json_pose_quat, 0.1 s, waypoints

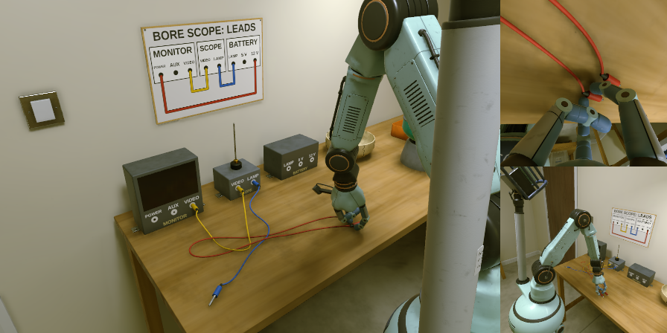R 329 -151 14, -3 -25 -97, -15 -95 26, 27, tips 0 29 102, 17 10 147, -14 8 147. Base. Camera -180 545 629, 74 -50 -45, -57 -82 -3
{"arm": {"position": [0.329, -0.151, 0.014], "rotation": [0.129, 0.989, -0.077, -0.003], "gripper": 0.027, "thumb": [0.000, 0.029, 0.102], "index": [0.017, 0.010, 0.147], "middle": [-0.014, 0.008, 0.147]}, "base": [0.000, 0.000, 0.000]}

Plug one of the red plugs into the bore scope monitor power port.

{"arm": {"rotation": [0.130, 0.988, -0.080, -0.002], "gripper": 0.013, "thumb": [0.000, 0.028, 0.102], "index": [0.008, 0.004, 0.144], "middle": [-0.003, 0.001, 0.141]}, "base": [-0.001, 0.000, 0.000]}
